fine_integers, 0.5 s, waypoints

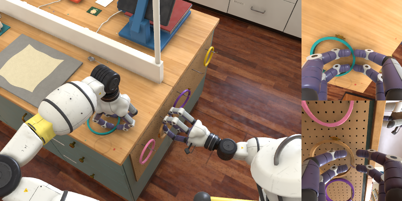R 660 363 733, 43 90 0, 0 0 100, 28, tips 29 -27 211, 29 26 210, -29 27 211, -29 -27 210. L 561 580 838, 0 0 -100, -6 -100 0, 7, tips 29 17 210, 29 -15 210, -29 -17 210, -29 17 210. Camera -74 307 2016, 55 9 -83, 10 -99 -4
66012,36297,73314,4441,19776,19768,2817,2892,-2731,21057,2948,2646,21046,-2948,2684,21073,-2948,-2710,21037,56078,57964,83755,-31360,1014,-8,734,2918,1747,20991,2948,-1547,21036,-2948,-1712,21033,-2948,1730,21030

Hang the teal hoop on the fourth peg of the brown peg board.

65165,34357,73320,4440,19776,19770,2826,2894,-2721,21057,2948,2661,21037,-2948,2652,21067,-2948,-2738,21026,56082,57965,84682,-31368,1013,-18,0,2900,1070,20623,2948,-362,20447,-2948,-424,20437,-2948,421,20361
